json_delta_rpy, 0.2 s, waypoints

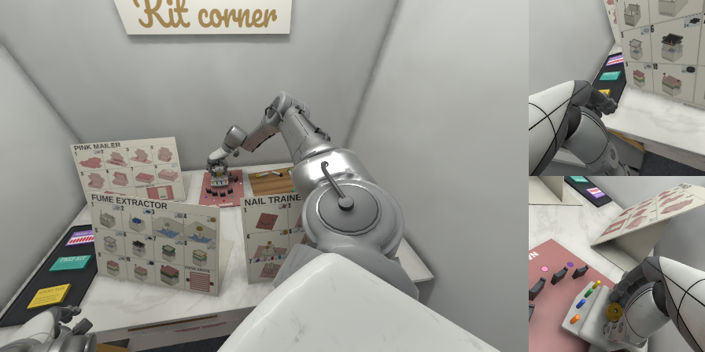R 711 -479 65, 1 -1 -100, 71 70 0, 30, tips 15 27 134, 25 74 136, 7 74 135, -11 44 71. L 469 134 133, 0 0 -100, -100 0 0, 104, tips 9 10 133, 25 -112 135, 6 -113 135, -11 -113 131. Base. Head -53 41. Camera 107 -70 660, 45 -60 -66, -79 -61 0

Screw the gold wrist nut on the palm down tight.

{"right": {"position": {"x": -0.7, "y": 0.4, "z": 0.3}, "rotation": {"roll": 0.2, "pitch": 0.2, "yaw": 0.0}, "grip": 0.26, "thumb": {"thumb_x": 0.5, "thumb_y": 2.5, "thumb_z": 0.0}, "index": {"index_x": 0.0, "index_y": -4.0, "index_z": -1.0}, "middle": {"middle_x": 0.0, "middle_y": -2.5, "middle_z": 0.0}, "ring": {"ring_x": 0.0, "ring_y": -0.2, "ring_z": -0.2}}, "left": {"position": {"x": -0.7, "y": 0.5, "z": 0.1}}, "base": {"forward": 0.0, "left": -0.1, "turn_left": 0.0}, "head": {"pan": 0.1, "tilt": 0.0}}
